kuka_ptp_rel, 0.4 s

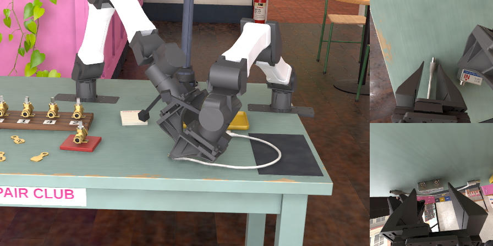R joints 41 24 106 10 73 -19, 396 40 822, 27 62 -73, -92 40 0, 75. L joints 19 60 45 74 62 91, 499 24 824, -14 -45 -88, -95 31 -1, 34. Camera 1857 145 1390, -94 -7 -34, -9 100 3

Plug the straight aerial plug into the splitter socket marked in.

R: PTP_REL {A1 0.00, A2 0.47, A3 1.23, A4 -2.11, A5 0.00, A6 0.00}
L: PTP_REL {A1 0.10, A2 0.28, A3 0.54, A4 -0.76, A5 0.00, A6 -0.11}
